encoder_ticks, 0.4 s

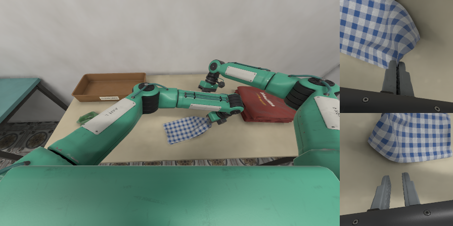R joints 80 37 -94 76 111 -86 -168, 609 -206 936, -39 27 -88, -32 86 40, 20. L joints 74 -21 -98 68 70 -93 111, 468 -237 900, 12 19 -97, 35 -93 -14, 2. Torso joints 706. Base. Head 0 55. Camera 129 -3 1486, 57 0 -82, 0 -100 0
2953,2470,973,2914,3312,1069,140,20,2887,1814,929,2821,2841,989,3307,2,706,0,0,2048,2049,2672

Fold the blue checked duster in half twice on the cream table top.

2911,2471,1045,2915,3267,1035,153,20,2887,1814,929,2820,2841,988,3307,0,706,0,0,2048,2049,2672
